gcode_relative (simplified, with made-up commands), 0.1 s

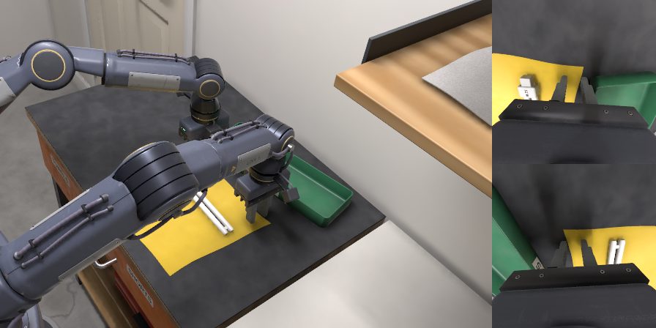R 625 -231 13, 0 0 -100, -100 5 0, 26. L 640 -14 13, 0 0 -100, 100 -5 0, 25. Camera 76 -701 832, 53 50 -68, 75 -65 10

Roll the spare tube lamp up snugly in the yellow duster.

T1 G91 G1 X0.0 Y0.0 Z0.0 A0.0 B0.0 C0.0 S0.0
T2 G91 G1 X0.0 Y0.2 Z-0.9 A0.0 B0.0 C0.0 S0.5
